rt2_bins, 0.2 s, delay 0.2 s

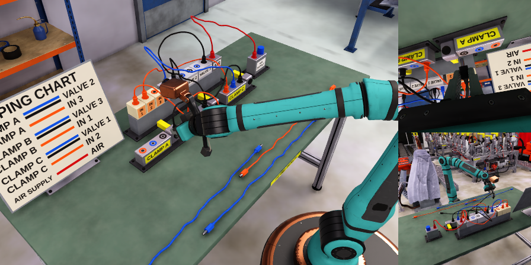R 600 268 137, 78 1 -62, -1 100 0, 17. Base. Camera -70 816 908, 53 -51 -67, -70 -72 0

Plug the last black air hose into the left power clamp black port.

0 146 129 120 130 119 129 255 128 128 128
